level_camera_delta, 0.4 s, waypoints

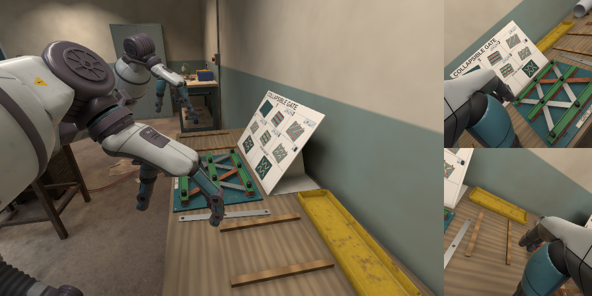R -88 257 285, 0 100 0, 99 0 -17, 119, tips 21 -14 152, 30 130 154, 6 130 155. L -189 196 771, 0 100 0, -99 0 17, 83, tips 21 14 152, 22 -126 154, 8 -55 99. Camera 424, -1 43 90, 100 2 0

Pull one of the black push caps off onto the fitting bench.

R497500495 L501503494500499500492t500493501i500508500m500500494
